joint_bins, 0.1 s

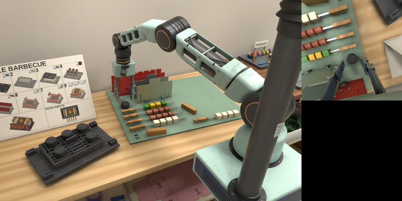R joints -19 67 -13 49 13 66 13, 682 162 911, -1 0 -100, 9 100 0, 57. Torso joints 420. Base. Camera -366 534 1575, 76 -37 -53, -43 -90 1

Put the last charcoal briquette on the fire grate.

128 132 128 126 128 126 128 106 128 128 128 128
